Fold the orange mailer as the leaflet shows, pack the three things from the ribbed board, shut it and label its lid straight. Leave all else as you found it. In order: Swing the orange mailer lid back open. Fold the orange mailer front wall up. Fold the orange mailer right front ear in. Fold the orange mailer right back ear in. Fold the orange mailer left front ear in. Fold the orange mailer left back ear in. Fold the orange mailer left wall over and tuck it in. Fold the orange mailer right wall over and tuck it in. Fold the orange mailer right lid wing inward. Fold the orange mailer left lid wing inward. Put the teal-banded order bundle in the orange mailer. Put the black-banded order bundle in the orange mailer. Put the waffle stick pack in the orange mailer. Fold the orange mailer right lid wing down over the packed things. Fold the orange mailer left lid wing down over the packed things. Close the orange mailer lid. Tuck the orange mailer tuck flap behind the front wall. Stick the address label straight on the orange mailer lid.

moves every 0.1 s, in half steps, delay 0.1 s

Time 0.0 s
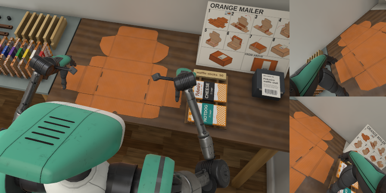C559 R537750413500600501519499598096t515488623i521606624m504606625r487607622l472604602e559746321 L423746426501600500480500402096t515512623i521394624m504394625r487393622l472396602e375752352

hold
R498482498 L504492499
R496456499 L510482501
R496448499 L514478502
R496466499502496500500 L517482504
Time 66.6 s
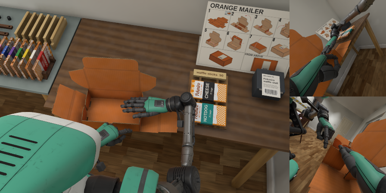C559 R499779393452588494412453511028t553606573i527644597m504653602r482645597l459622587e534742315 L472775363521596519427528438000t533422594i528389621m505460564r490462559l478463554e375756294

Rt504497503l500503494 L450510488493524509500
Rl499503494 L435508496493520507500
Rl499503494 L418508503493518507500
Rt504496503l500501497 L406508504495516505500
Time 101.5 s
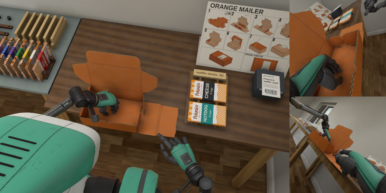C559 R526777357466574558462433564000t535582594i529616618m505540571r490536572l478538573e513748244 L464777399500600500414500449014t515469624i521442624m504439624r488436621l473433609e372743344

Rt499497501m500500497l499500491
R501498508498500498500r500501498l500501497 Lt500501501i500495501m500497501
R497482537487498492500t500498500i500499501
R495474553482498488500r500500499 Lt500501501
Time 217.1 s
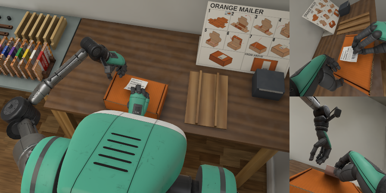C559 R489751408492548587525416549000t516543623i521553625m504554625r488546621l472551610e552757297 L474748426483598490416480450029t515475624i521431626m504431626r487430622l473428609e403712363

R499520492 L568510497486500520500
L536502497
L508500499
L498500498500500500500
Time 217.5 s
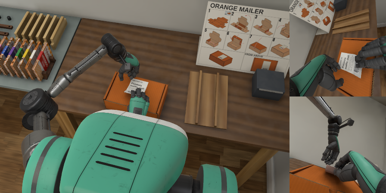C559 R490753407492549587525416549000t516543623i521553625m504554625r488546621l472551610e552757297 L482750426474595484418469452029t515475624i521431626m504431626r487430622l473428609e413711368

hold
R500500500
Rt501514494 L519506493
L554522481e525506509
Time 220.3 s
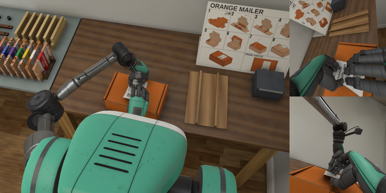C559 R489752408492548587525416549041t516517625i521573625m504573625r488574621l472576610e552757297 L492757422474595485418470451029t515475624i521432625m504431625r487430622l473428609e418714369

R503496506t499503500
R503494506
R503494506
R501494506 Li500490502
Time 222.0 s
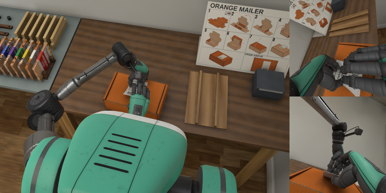C559 R490751409492548587525416549038t515520625i521573625m504573625r488574621l472576610e552757298 L492757422475595485418470451029t515475624i521432625m504431626r487430622l473428609e418714369

R498496468e510502483 L498510500
R510494452e522502469 L496494501i500487501
R523492447e533502459 L496478499m500499500
R538490455e541498460 L494472487m500501499
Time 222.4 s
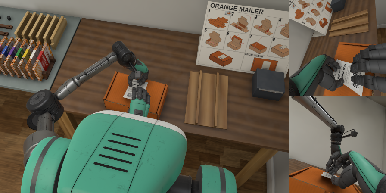C559 R492749400492549587525416549038t515520625i521573625m504573625r488574621l472576610e556758292 L491755422474595484418469452035t515475624i521422627m504429626r487430622l473428609e418713369

R550488467e546494468 L492476469i500504499
R557488474e551492471 L485486449i500510499m500501500
R564488478e555488471 L482494440500500500500i500510499m500501500
R576486482e565482469 L482498438
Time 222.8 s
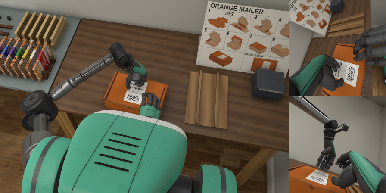C559 R503747394492549587525416549038t515520625i521573625m504573625r488574621l472576610e567756285 L489752413474595485418469452031t515475624i521429626m504431625r487430622l473428609e411713366

R587484485e573474470 L482502440
R591484488e575468470 L485506447i500501500
R588482491500502500500e571464473 L488510457
R577484490 L493516475
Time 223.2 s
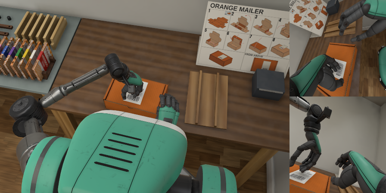C559 R521743391492549587525416549038t515520625i521573625m504573625r488574621l472576610e582750278 L485753402474595485418469451029t515475624i521431625m504431625r487430622l473428609e403714362

R565486491 L496522488
R552488493 L498522498
R538490495 L500518500
R520494495 L504510512
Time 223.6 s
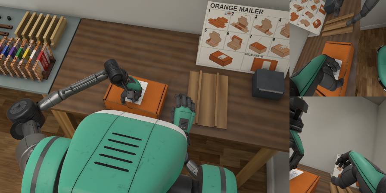C559 R533741389492549587525417549038t515520625i521573625m504573625r488574621l472576610e591743274 L485757401473595484418469452029t515475624i521431625m504431625r487430622l473428609e402715361

L508504527
L515500551
L521500566
L524502574
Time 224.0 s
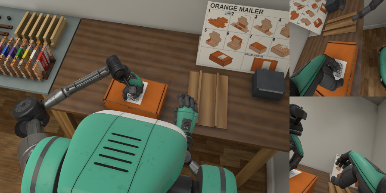C559 R533741389492549587525416549038t515520625i521573625m504573625r488574621l472576610e592743274 L488757410473595484418469452028t515475624i521433625m504431625r487430622l473428609e409715364

R500500502 L522502574
L516502562i500497501
L512500549i500496501
L508480529m500498501
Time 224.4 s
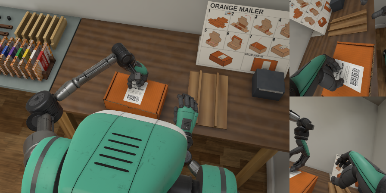C559 R534741389492549587525416549038t515520625i521573625m504573625r488574621l472576610e592743274 L492757423474595484418469452027t515475624i521434625m504432625r487430622l473428609e419714369

L500460514i500495501m500498501
L481446507503500496500i500499500m500499500
L456450504507500491500i500501500
L430454503509500489500
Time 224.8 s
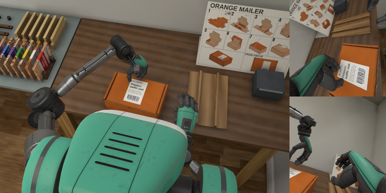C559 R534741389492549587525416549038t515520625i521573625m504573625r488574621l472576610e592743274 L488748425477596486417473451030t515475624i521430626m504431625r487430622l473428609e415711369

L414460505507500489500m500501500e421486470
L408464508505498489500e425482467
L409466510503496492500
L405468512501496496500
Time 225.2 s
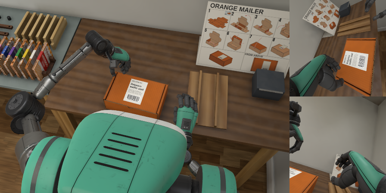C559 R533741389492549587525416549038t515520625i521573625m504573625r488574621l472576610e592743274 L470740427484598490416482449029t515475624i521431626m504431625r487430622l473428609e400708363

L405474512502496498500
L437484510
L476494503500498500500
hold
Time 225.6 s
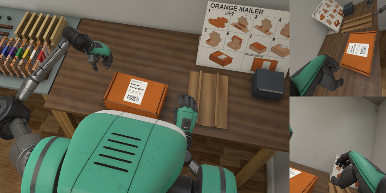C559 R533741389492549587525416549038t515520625i521573625m504573625r488574621l472576610e592743274 L457736429486599491417483447029t515475624i521431626m504431625r487430622l473428609e394706358

hold
hold
hold
R500498498
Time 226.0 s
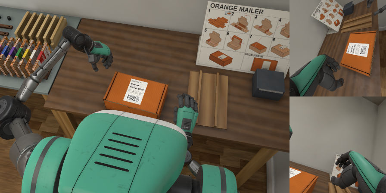C559 R534741389492549587525416549038t515520625i521573625m504573625r488574621l472576610e592743274 L457736429486599491417483447029t515475624i521431626m504431625r487430622l473428609e394706358

R500498498
hold
hold
hold
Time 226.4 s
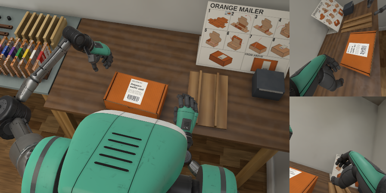C559 R534741389492549587525416549038t515520625i521573625m504573625r488574621l472576610e592743274 L457736429486599491417483447029t515475624i521431626m504431625r487430622l473428609e394706359

hold
hold
hold
hold
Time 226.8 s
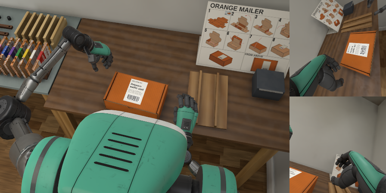C559 R533741389492549587525416549038t515520625i521573625m504573625r488574621l472576610e592743274 L457736429486599491417483447029t515475624i521431626m504431625r487430622l473428609e394706359

done
